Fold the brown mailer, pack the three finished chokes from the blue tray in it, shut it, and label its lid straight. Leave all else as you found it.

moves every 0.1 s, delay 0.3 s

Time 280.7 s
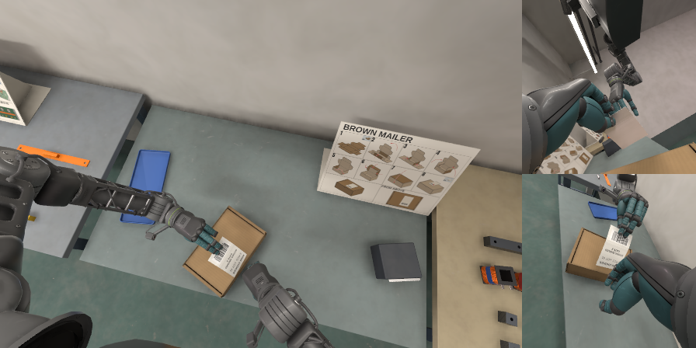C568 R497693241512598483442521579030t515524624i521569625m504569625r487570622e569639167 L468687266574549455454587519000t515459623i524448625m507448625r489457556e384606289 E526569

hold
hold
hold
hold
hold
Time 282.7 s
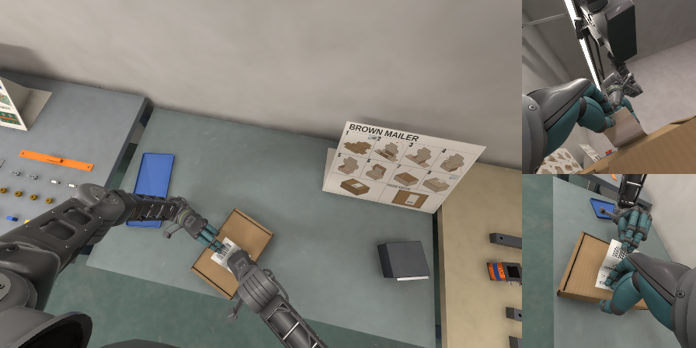C568 R485711251512598484440520577029t515524624i521567624m504569625r487570622e557644178 L468702268580527446477596514000t515459624i524448625m507448625r489457556e410630279 E526569

Ri500504502
hold
Ri500505502e502506500 Le492499507
Ri500506502e503511500 Le486500510
Re502513500 Le484501510
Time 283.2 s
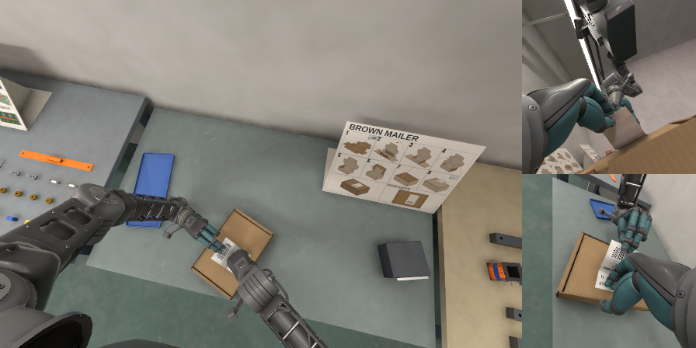C568 R485711252512598484440520577029t515524624i521566625m504569625r487570622e557644178 L468702268580527446477596514000t515459624i524448625m507448625r489457556e410630279 E526569

R502505498i500507501e501510499 L499499501e488500507
R502505498i500508501 L499499501
Lt503488496
Ri500509502
hold
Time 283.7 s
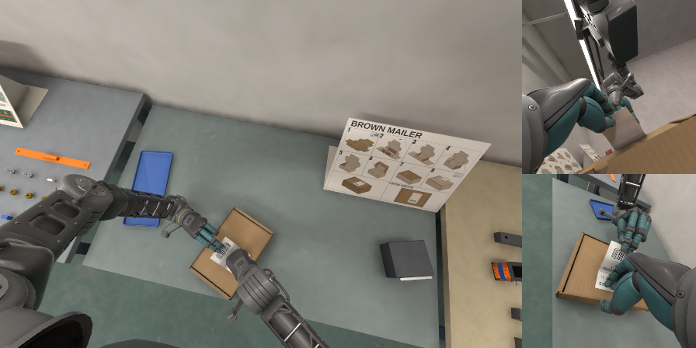C568 R485706251512598484440520577029t515524624i521567625m504569625r487570622e558644178 L468697268580527446477596514000t515459624i524448625m507448625r489457556e405625283 E526569

hold
Ri501509501 Lt502493498i499503499m499504498
R501506499 Lt500499500i500501500m500501500
Ri501510501 Lt500502500i500498500m500498500
R501505498 L497499502t500503500i500496500m500496500
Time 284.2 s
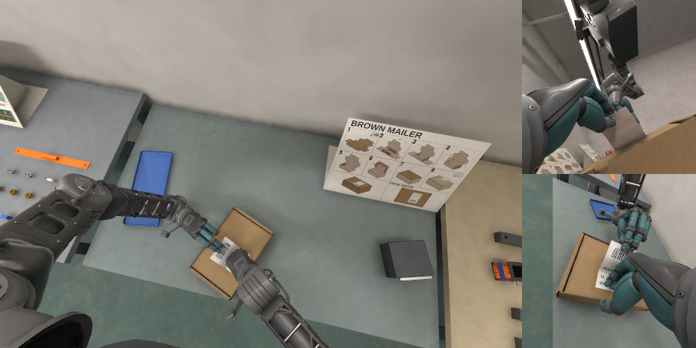C568 R485706251512598484440520577029t515524624i521568625m504569625r487570622e558643178 L468697268580527446477596514000t516460624i524448625m507448626r489457556e405625283 E526569

L490499507t500506499i500490501m500489500r500501502
Ri500510501 L481499513t499521499i500484500m500481500r500501505
L474494520t499520498i500486500m500483500r501503506
R501506499i500506501 L471489526t498516498i500487500m499488500r501502507
R497507502499499499500i500502501 L469480533t498506498m499495500
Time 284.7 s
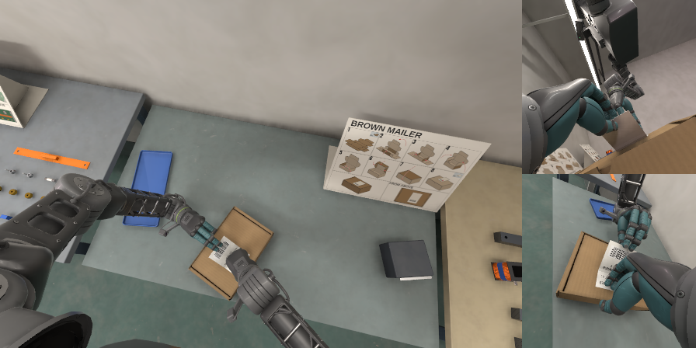C568 R484706252512598485440519577032t515524624i521574625m504569625r487570622e558643178 L463697272580527446477596513030t516479625i524435626m507433626r489458559e404625283 E526569

R491507506499497499500i500500501 L470474536i500496500r500500504
R487506508499497499500i500502501 L472471536t500500499
R484505508499497499500 L473473533t500497500
R483504509 L482482521t500496501
R484504510500498500500i500510502 Lt500495501
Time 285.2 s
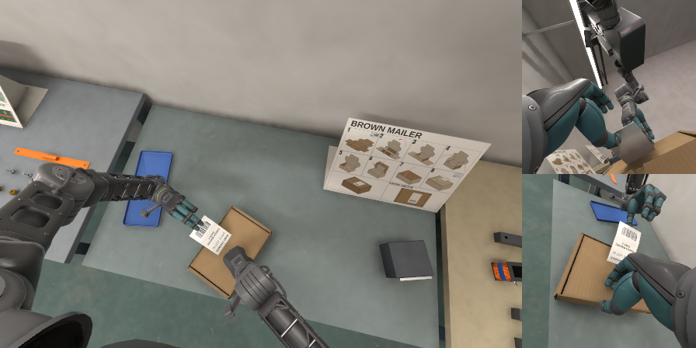C568 R481707254512598485438519576028t515524624i521566625m504568625r487570622e555644181 L449687287580527447477596514049t514490623i524426626m506425626r490460566e397617287 E526569

R485504510500497500500i501511502m500503501 Lt500495501
R485503510500497500500i501512502
R483503510501498500500i501513502m499504501 Lt501497501
R483504510501498500500i500513502
R484504510500498500500 Lt501498500
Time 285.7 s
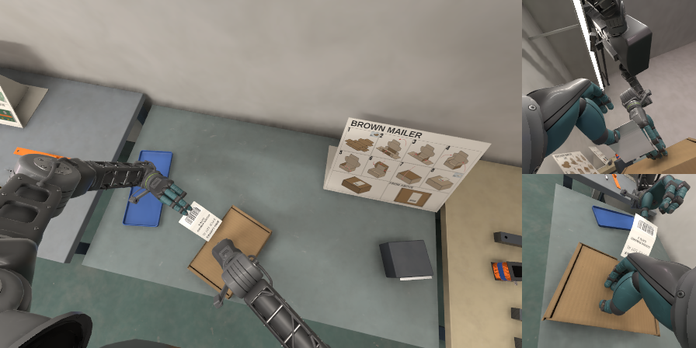C568 R472707260512598486434518573028t515524624i521567625m504568625r487570622e549645188 L445682293580527446477596514042t514483624i524426625m506425626r490460566e394614289 E526569

R486503510500498500500i500512502
R491503506i501512502m500502501 Lt500499500
Rm501500500
Ri501511501m501499500 Lt500501500
Ri501511501
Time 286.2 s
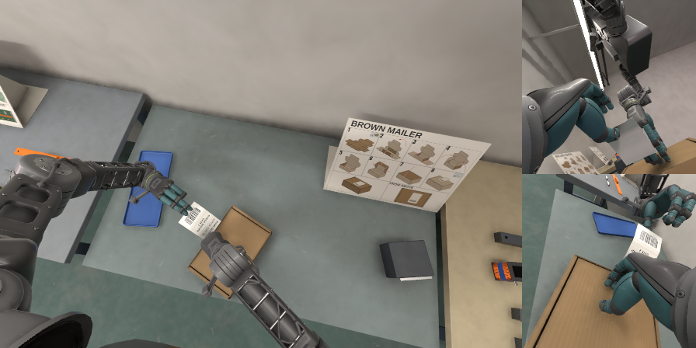C568 R465707265512599488432517571031t515524624i521569626m503571626r487570622e543644193 L445682293580527446477596514040t515481624i524426625m506425626r490460566e395614289 E526569

hold
hold
L499501500501500501500i500505500m500506500
L499502500501500502500
L499503500501500502500i500505500m500506500
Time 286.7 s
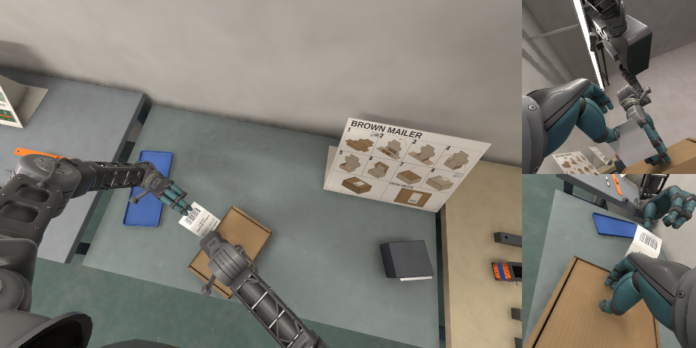C568 R465707265512599488432517571031t515524624i521570626m504570626r487570622e543644193 L445682293580527446477596514041t515482624i524426625m506425626r490460566e394614289 E526569

L499503500501500502500i500505500m500506500
L499503500502500502500i500505500m500506500
Ri500510501 L499503501502500502500i500505500m500506500
L499503501501500502500i500506500m500506500
Ri500509501 L499503500501500503500i500506500m500506500
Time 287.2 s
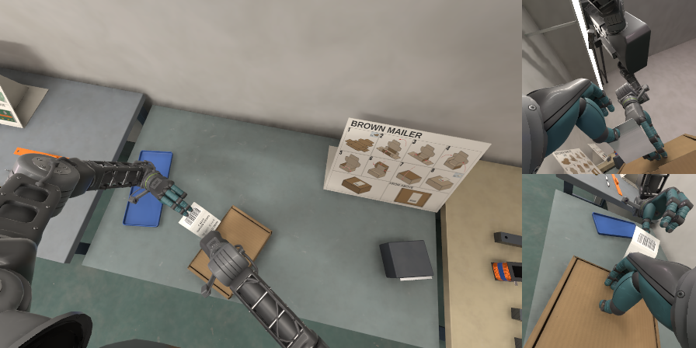C568 R465707265512599488432517571031t515524624i521570626m504570626r487570622e543644193 L444684293579531447473595516031t515482624i524434626m506436626r490460566e394613289 E526569

L499503500502500503500i500506500m500506500
L499503500502499502500i500506499m500506499
L499502500501499502500i500506499m500506499
R501502499 L499502500501500502500i500505500m500506500
R508493495 L499503501502500502500i500504500
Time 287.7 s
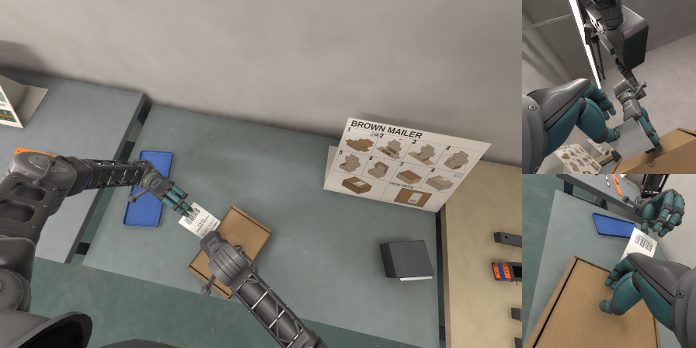C568 R465707265512599488432517571031t515524624i521570625m504570626r487570622e543644193 L444686293578536449469593518022t515482624i524443625m506445625r490460566e393613289 E526569

R516483489 L501503499502500502500i500504500
R528482481499502499500i500498500 L510501490501500502500t500493500i499500500m500500499e495491504
R537487475499504499500i500492499 L519499481501500503500t500487499i499501499m500502498r500500498
R542492472499504499500i500492499 L524498476502500503500t501483497i499503498m500504497r500500497
R542493470498504499500i500495499 L524498474502500502500i499504498r500500497
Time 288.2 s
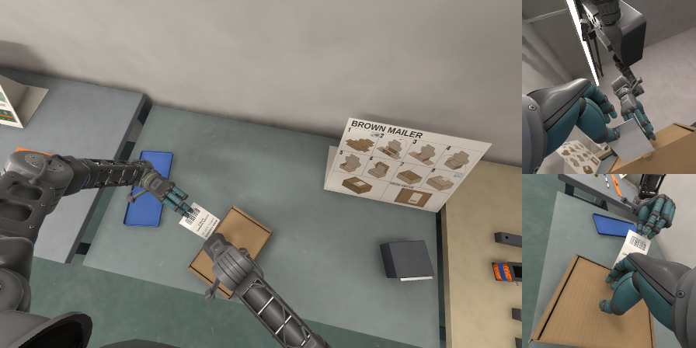C568 R474701259512598487433518572034t515524624i521576626m504570626r487570622e549644188 L447686290576540449465592521014t515479624i523448625m506450625r490460566e392610290 E526569

R542492472498504499500 L524498475502500502500t501490497i499506498m499507498r500500497
R539493474499504499500i500499500 L524498475502500502500t500494499i499505499r500500497
R525496483 L524498475502499503500t500494499i499505499
L524498475t500492498i499505499r500500497
R499500501499500499500 L523498476501500502500t500491498i499506499m500505499
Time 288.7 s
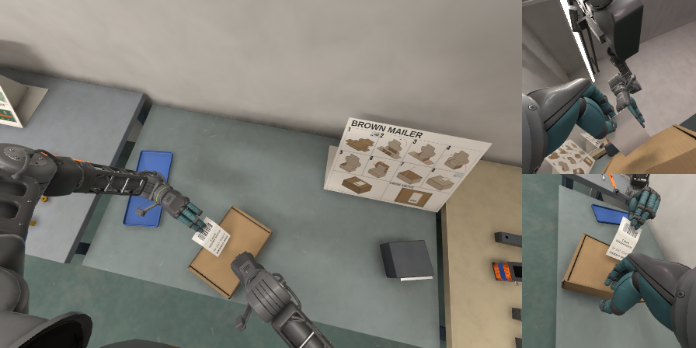C568 R495697245512598484439520577031t515524624i521570625m504570626r487570622e567641171 L459685277574545451461589524000t516466622i522452624m505455623r490460561e387606290 E526569

R499500501 L522498478502500502500r500499497
L514499485501500502500t500490497i499506498m500504498e501498502
Lt501487496m500504497r500499498
L500500501r500499499
Lr500499499
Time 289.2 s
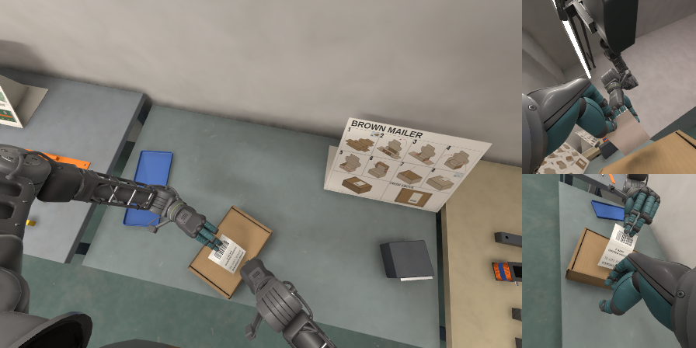C568 R496697244513598483439521576031t515524624i521569625m504570626r487570622e568640170 L469685267573549452458587525000t516467623i523455624m506456625r490459557e386605290 E526569

Lr500498499
hold
L501500500
hold
hold
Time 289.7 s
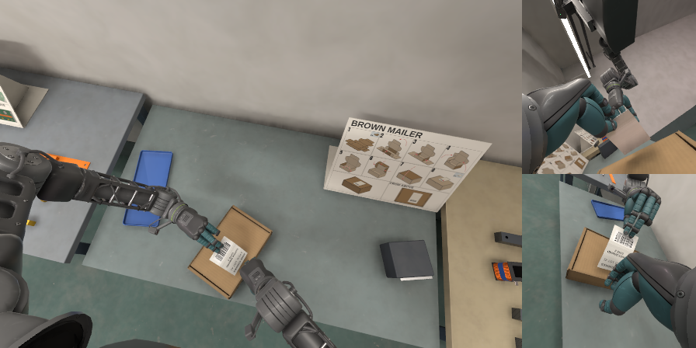C568 R496697244513598483439521576031t515524624i521569625m504570626r487570622e568640170 L469685267573549452458587525000t516466623i524454624m507455624r490457556e386605290 E526569

hold
L500512501503503500500
L500524503506506500500
R501500500 L496526505505505500500
R500500500 L490521507
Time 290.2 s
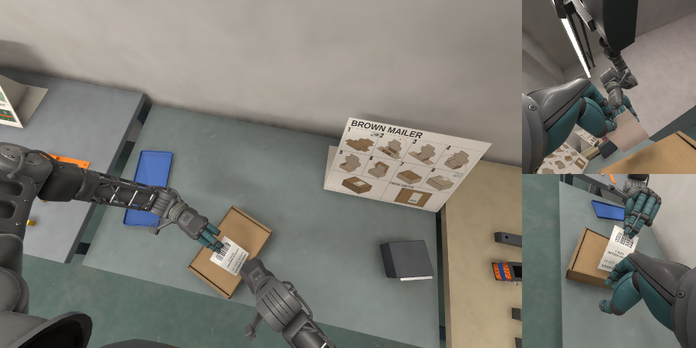C568 R495697244513598483439521576031t515524624i521569625m504570626r487570622e568640170 L469688267571550452459586529000t516466623i524454624m507455624r490457556e387606290 E526569

R494503503 L488519507
R489505507 L492518506
R487506509 L495516504
R488505508 L496514502t502488497m498506497
R492503505 L498509501
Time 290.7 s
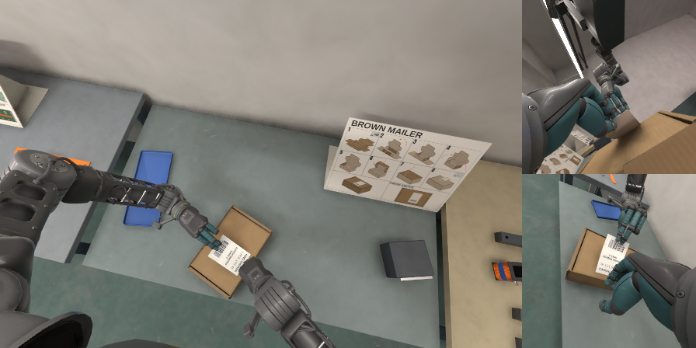C568 R493698246513598483439521576031t515524624i521569625m504570626r487570622e566641172 L466698270570552451460586533000t516466623i524454624m507455624r490457556e394613289 E526569

hold
hold
hold
hold
R493506505 Lt501488496i497506497m502506496
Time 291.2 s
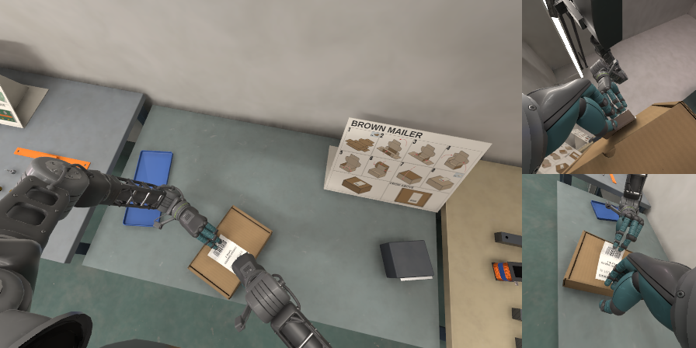C568 R490699248513598483439521576031t515524624i521569625m504570626r487570622e563642174 L465702271570552451460585533000t517465624i524454624m503456625r490457556e397616288 E526569

R486512510
R485514510 L499500500
R490514506
R495513502
R496510502
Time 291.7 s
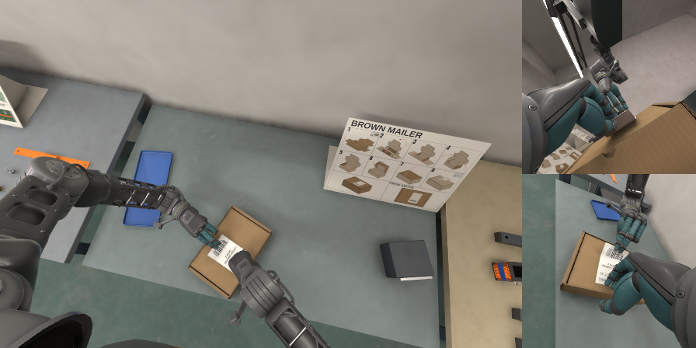C568 R486703251513598483439521576031t515524624i521569625m504570626r487570622e559643177 L464702271570552451459585533000t517465624i522454624m507455624r490457556e397616288 E526569

R494507504
R491505505i500504501
R488504506500499500500i500508502 Li499505498
R487503507i500510502m499505502
R487503507i501511502m499506502
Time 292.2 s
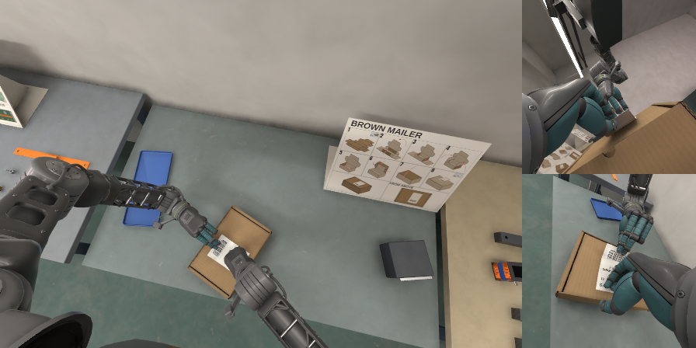C568 R482707254513598484439521576025t515524624i521563624m504566624r487570622e555644180 L464702271570552451460585533000t517465624i522454624m507455624r490457556e397616288 E526569

R488503507500499500500i501512502m499506502e492500512
R493503504i501512502m500506502
R497503502i501513503m500506502
Ri500513503m500506502
hold
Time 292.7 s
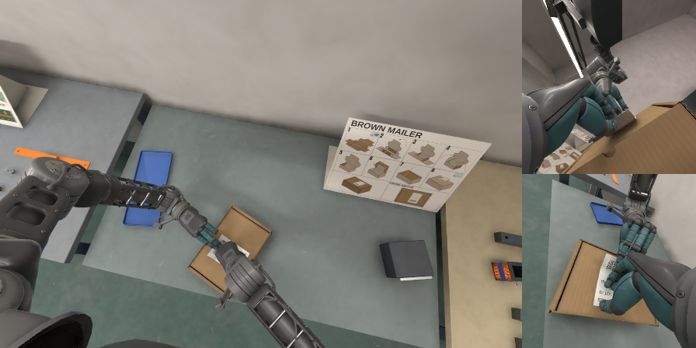C568 R477707257513598485438520576027t515524624i521565624m504568625r487570622e551645184 L465702271570552451460585533000t517465624i523454624m507455624r490457556e397617288 E526569

R500504499i500514502m500506502 Lt500491497i499504498m498505497
Ri501515502 L499500500t500497499i500501499m499502499
Lt500501500i500499500m501499500
Ri501516502m500505502 Lt500503500i500497500m501497500
R500505499499500499500 Lt500505500i501495501m501495500
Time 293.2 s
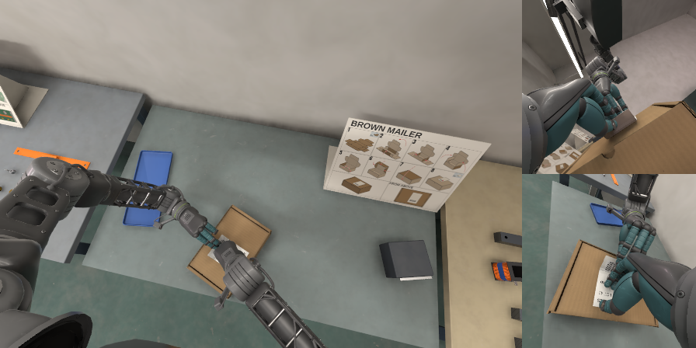C568 R476707257513598485438520576029t515524624i521566625m504569625r487570622e551645185 L465703271570552451460585533000t517466624i524453624m506455625r490457556e397617288 E526569

Ri500516502 Lt499509500i500486501m501484500r500502504
Ri500516502 Lt499509500i501487501m500486500r500503506
Lt498509501i500491501m499489501r500502507
Ri500517502 Lt498506501i500496500m499493502r500501506
L500501501t498504501m499494502r500500504
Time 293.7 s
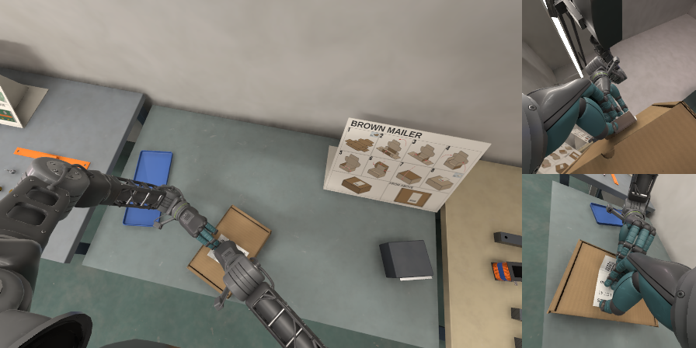C568 R476706257513598484438520576029t515524624i521567625m504569625r487570622e551645185 L464703271570552451459585533018t516475623i524440625m507442623r490459560e397616288 E526569

Ri501517502 L500502501m499494502r500500503
Ri501518502 L500502502t498500500m499494502
L500502502t498499500
L499502502t498498500
L498502503t498498500
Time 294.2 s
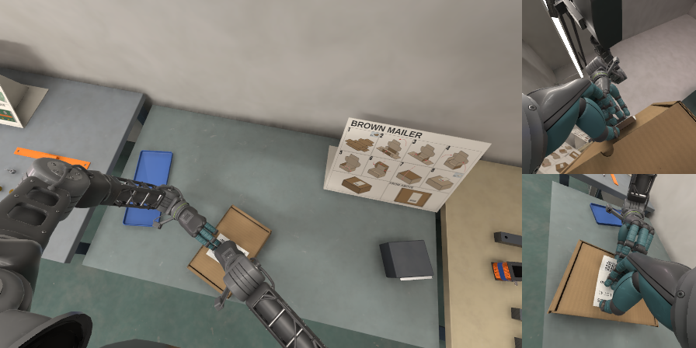C568 R476706257512598484438520576030t515524624i521568625m504570626r487570622e551645185 L464703271570552451460585533026t515479625i524438625m506438625r490459566e397617288 E526569

L495501505t498498500
Ri501518501 L490499508t498498500m501499501
L486498509t498498500m501500501
Rm501500500 L485498510m501503499
Ri500507501m500497499 L485497510t500498499m500503499
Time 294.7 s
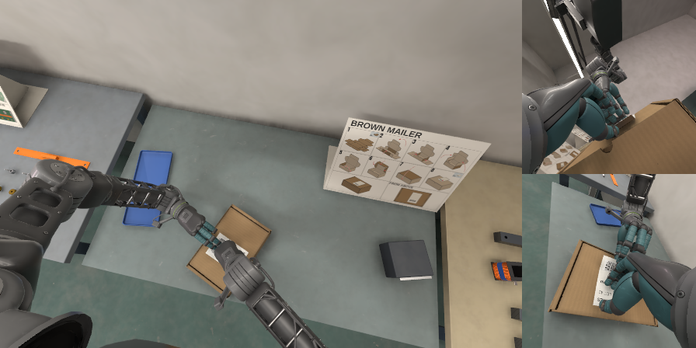C568 R476706258512598485438519576035t515524624i521575626m504574627r487570622e551645185 L461704273570552451460586533025t514476625i524438625m506434626r490459566e398618288 E526569

Ri499502501m500496499 L485497510
Ri499496501 L484497511
Ri499493500m500498499 L487499508t501497500m500501500
Ri499491500 L494500504t501495500
Ri499489499 Lt501495500
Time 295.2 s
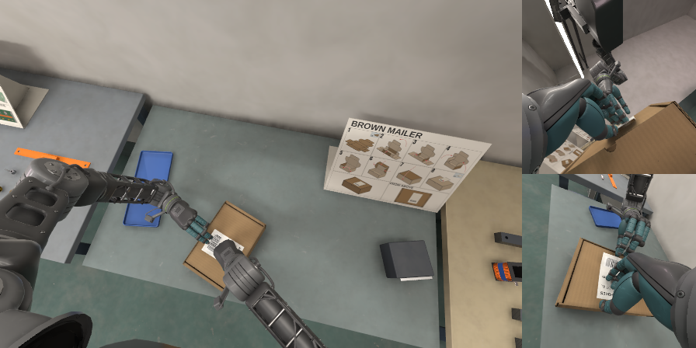C568 R475706258511598486437518576038t515524624i521583627m504570626r487570622e551645184 L454702278570552451459585533022t514474624i524438625m506437625r490459566e396616288 E526569

Ri499487499 L501500499
Ri499486498
R504507496i500488498 L499499500t500507500i500493500m500493500
R499506502498499498500i500492499 L488491509t500519500i500481500m500481500
R494505507499498498500 L477481519t500521500i500479500m500481500
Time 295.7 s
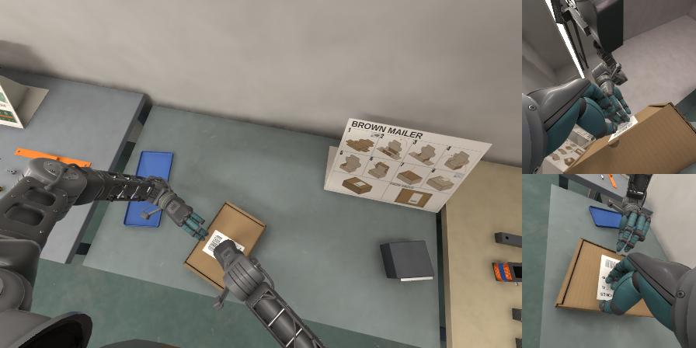C568 R475706258511598485437519576032t515524624i521572626m504569625r487570622e551645185 L453702279570552451460585533016t515469624i524438625m506438625r490459566e396616288 E526569

R489504510499497499500 L475471526t500515500m500485500e483475511
R486503511500497500500i500503501m500504502 L479465528
R485502511500496500500i501505502 L481461529
R484502510501496500500i501507502m500505503 L482463527
R483502510501496501500i501508502m499506503 L488477517
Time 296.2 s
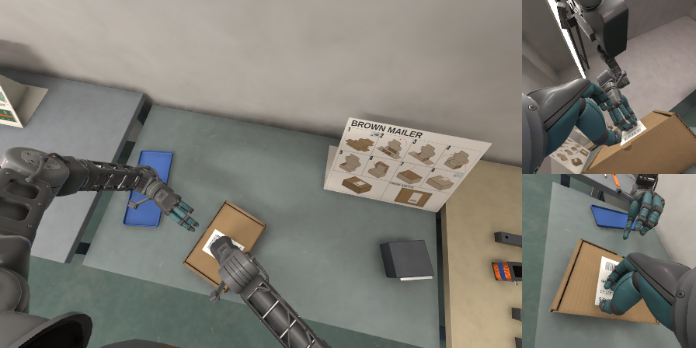C568 R471707262513598485435520573024t515524624i520561624m504566624r487570622e547645190 L443689290570552451459585533059t515491624i524416625m506416626r490459566e389606291 E526569

R484503509501496501500i500509501 L496492506
R485503509500496501500i500508501m499506502
R485503509500497501500i500508501e493496517
R490503506i500508502e498497514
R497503501500499500500i500507501m500506501
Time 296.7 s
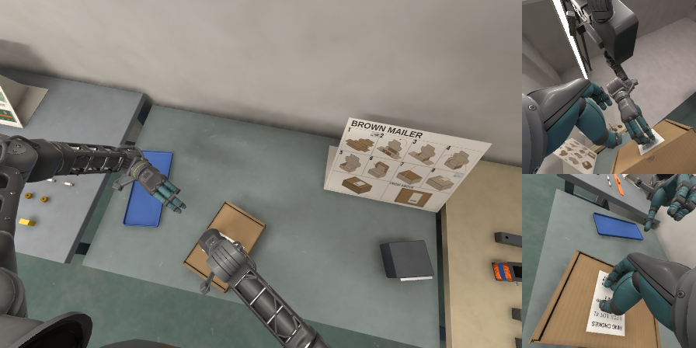C568 R462707268512598488429518568028t515524624i521567625m504568625r487570622e540644197 L439681296570552451460585533060t515491624i524416625m506416626r490459566e384599293 E526569

hold
Rm501505501
hold
Rm501503501
R501501498t500493501i500513501m500510501r500507500
R502488496t500481500i500528499m500524500r500516500
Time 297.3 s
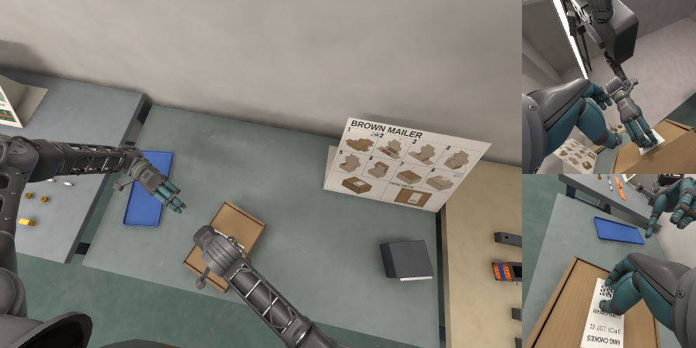C568 R460707269512599488428517568031t515524624i521570625m504571625r487570622e540643200 L439681296570552451460585533060t515491624i524416625m506416626r490459566e384599292 E526569

R506475491t500481500i500530498m500526499r500515500
R515471478i500512499m500512499r500513499
R524476464t500495500i500497500m500499499
R529479455i500491501m500494500r500504500
R530480454
R530480455
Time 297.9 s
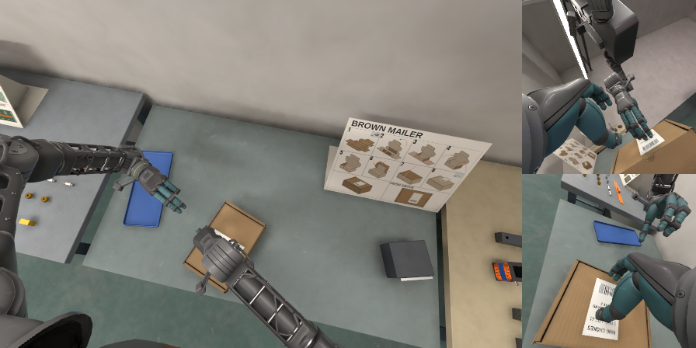C568 R466696260512599488428517568075t515504624i521595625m504594625r487588621e548644193 L439681296570552451460585533060t515491624i524416625m506416626r490459566e384599292 E526569

R530480455
R530480454
R528482457
R517489473
R506496491
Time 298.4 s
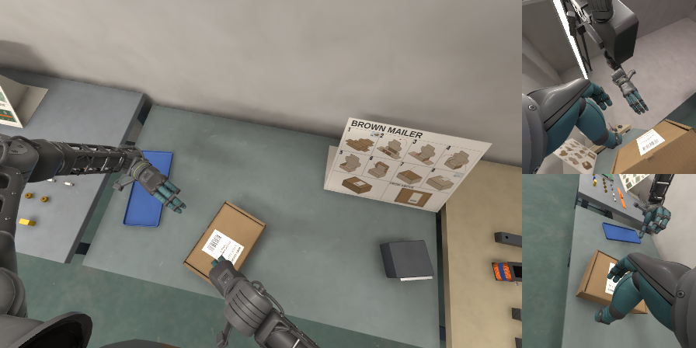C568 R482685237512599488428517568070t515504624i521590625m504590625r487590622e567641172 L439681296570552451460585533060t515491624i524416625m506416626r490459566e384599293 E526569

hold
hold
hold
hold
R498512513500501500500
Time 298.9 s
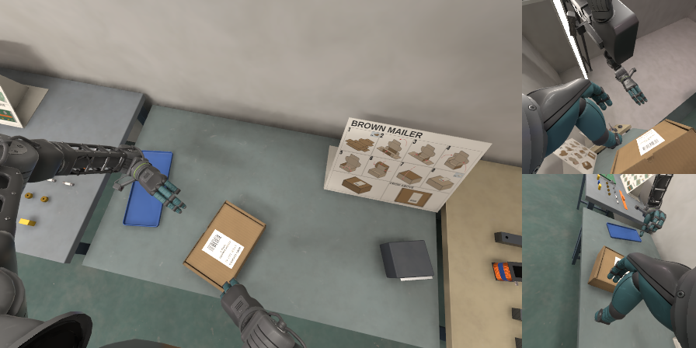C568 R487682230512599488428517568070t515504624i521589625m504590625r487590622e572638167 L439681296570552451460585533060t515491624i524416625m506416626r490459566e384599292 E526569

R497523527500502500500
R497527534500502500500
R497527534500502500500
R497528532500502500500
R497527531501502500500
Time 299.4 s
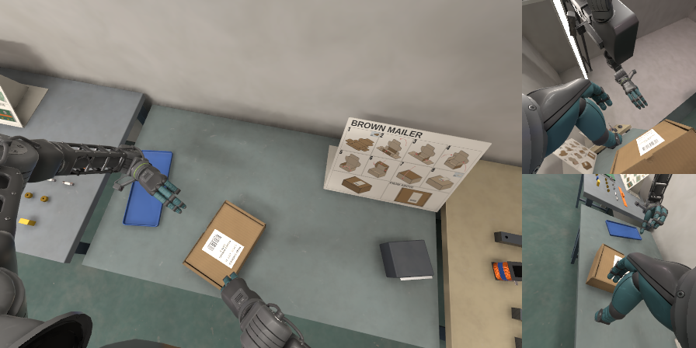C568 R486689237512598487430517569070t515504624i521589625m504590625r487590622e568640172 L439681296570552451460585533060t515491624i524416625m506416626r490459566e384599292 E526569

R497524523501502500500
R497520514
R497517506
R497514503
R497508501
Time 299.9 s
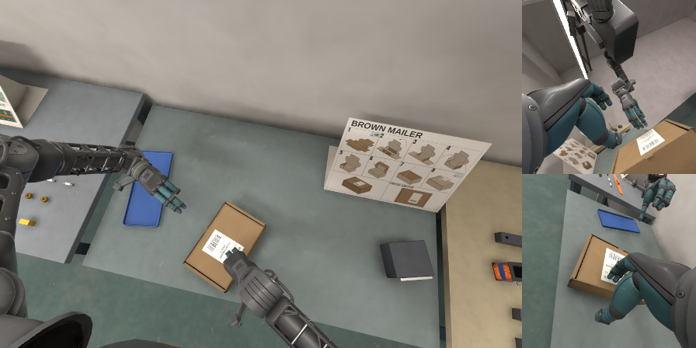C568 R484702251512598487432518571070t515504624i521589625m504590625r487590622e562643181 L439681296570552451460585533060t515491624i524416625m506416626r490459566e384599292 E526569

R498506500
R498506500i500505500
R498505500i500506500
Ri501509500m499504501
R499505498i501510500
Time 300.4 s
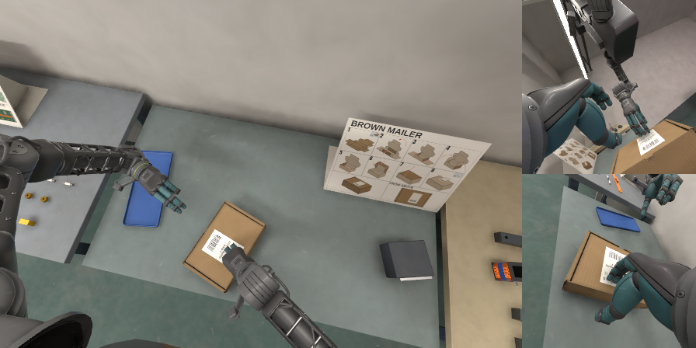C568 R482706254511599489432516571066t515504624i521584625m504587625r487590622e560643182 L439681296570552451460585533060t515491624i524416625m506416626r490459566e384600293 E526569

Ri501512500m499505501
Ri501512500
R500503498i501513499m500506501
R501491496i501513499
R503476492e508498499
R508467480i500498500m501500500
